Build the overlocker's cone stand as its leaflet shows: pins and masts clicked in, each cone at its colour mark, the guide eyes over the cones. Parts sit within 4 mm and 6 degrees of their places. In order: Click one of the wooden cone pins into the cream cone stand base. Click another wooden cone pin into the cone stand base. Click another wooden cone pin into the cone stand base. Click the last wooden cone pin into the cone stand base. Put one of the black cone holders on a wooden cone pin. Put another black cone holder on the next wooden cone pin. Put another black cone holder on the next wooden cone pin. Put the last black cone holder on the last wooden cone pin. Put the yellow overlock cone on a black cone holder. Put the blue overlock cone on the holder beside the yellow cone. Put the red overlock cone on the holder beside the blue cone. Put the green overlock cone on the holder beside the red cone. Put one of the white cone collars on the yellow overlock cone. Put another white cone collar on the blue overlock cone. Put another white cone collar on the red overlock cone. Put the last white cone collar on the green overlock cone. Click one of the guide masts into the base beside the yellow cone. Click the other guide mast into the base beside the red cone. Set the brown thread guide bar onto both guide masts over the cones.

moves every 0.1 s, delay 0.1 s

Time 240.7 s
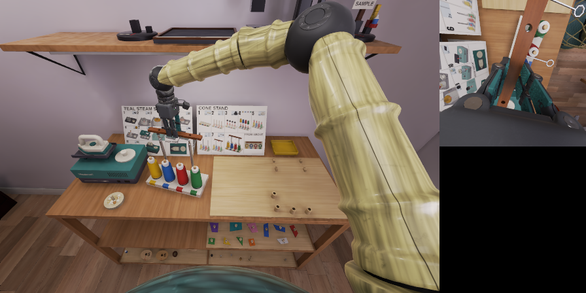C541 R446610402500600500475500403023e547513345

R497505497
R498505499
R500505500500501500500
R501505500
R500507499
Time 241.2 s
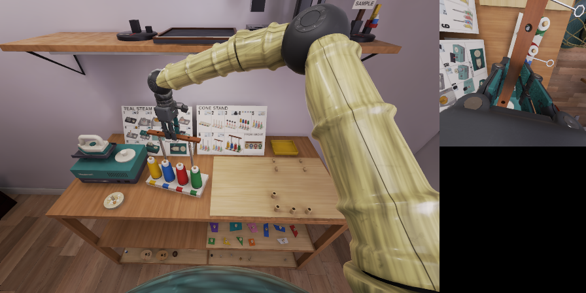C541 R445613400500600500475500403023e545514345

R500508500e501506503
R500508500
R500507500
R500505500
hold
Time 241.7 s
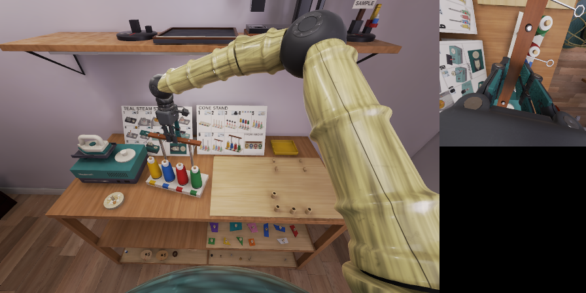C541 R445617400500600500475500403023e545516346

hold
hold
hold
R500500500500500499519
hold
R500500500500500500500
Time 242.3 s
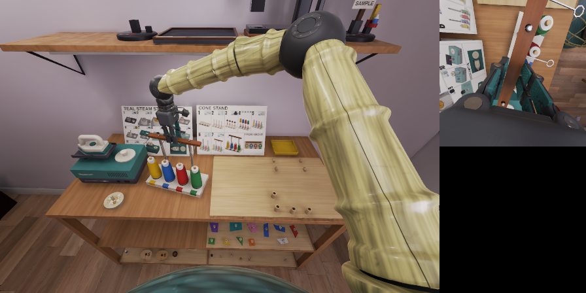C541 R445617400500600500475500403035e545516346

hold
R500494499
R499485499
R502479491500500500519
R507478476e514480490
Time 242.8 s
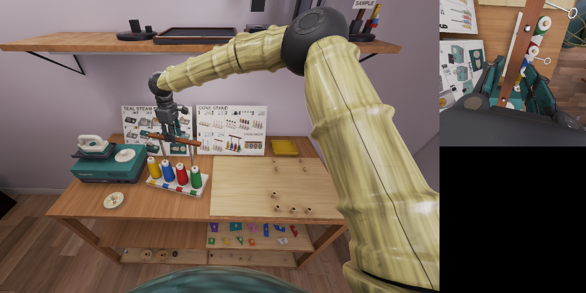C541 R445613400500600500475500403043e545515345

R511483463500500500540e520477488
R513491456500500500527e520476486
R513497453500500500539e519477486
R513500452e518479486
R513500452e515481486
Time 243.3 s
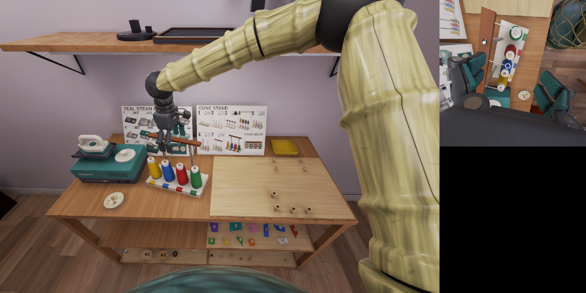C541 R451607378499600502475501403110e555502339

R513501454e514483486
R511501461e511486489
R508500472499501500500
R504500484
R502501493
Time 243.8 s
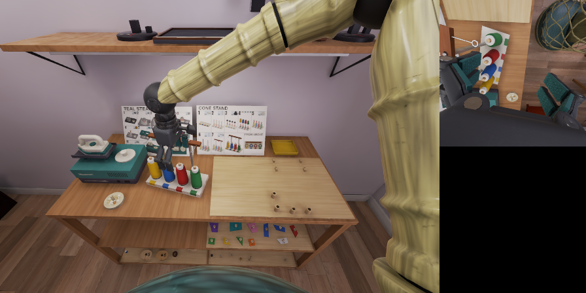C541 R457607358499600502474501403112e562493331

hold
hold
hold
hold
hold
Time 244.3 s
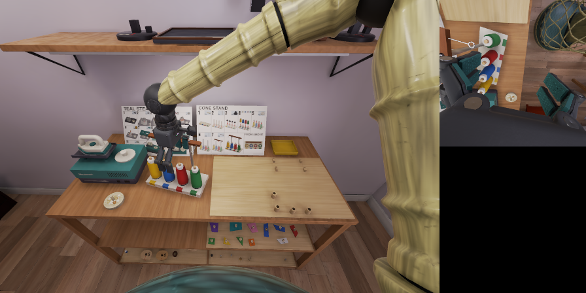C541 R458607357499600501474501403112e562492331

hold
hold
hold
hold
hold
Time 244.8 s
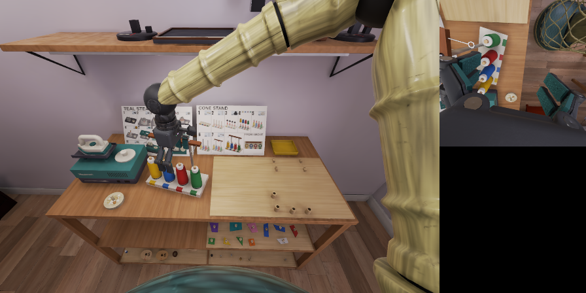C541 R458607357499600501474501403112e562492331

done
